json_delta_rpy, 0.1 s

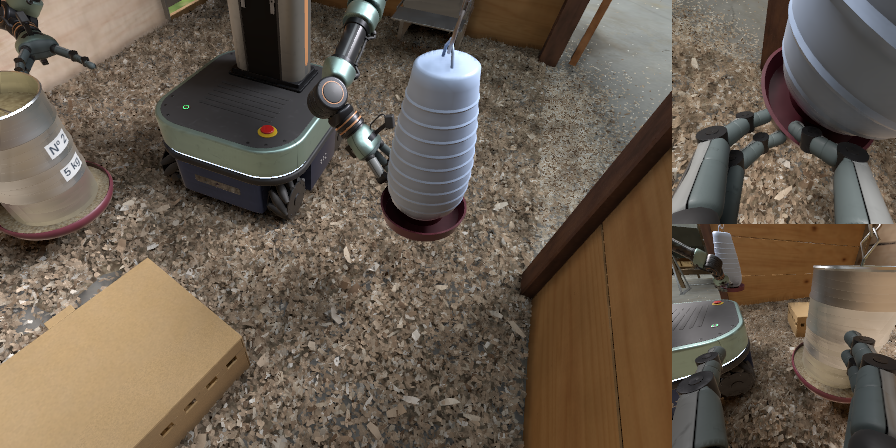R 245 -391 326, 41 89 -19, 91 -41 6, 126, tips 0 -75 146, 12 74 147, -12 74 147. L 186 464 257, 10 79 -60, 97 6 24, 9, tips 0 13 142, 12 -21 146, -12 -4 142. Camera 817 533 825, -62 -20 -76, -37 93 6

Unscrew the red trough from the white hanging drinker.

{"right": {"position": {"x": -0.3, "y": 0.1, "z": 0.3}}, "left": {"position": {"x": -3.3, "y": 4.7, "z": 1.1}, "rotation": {"roll": 1.2, "pitch": -0.5, "yaw": -4.1}, "grip": 0.00}}
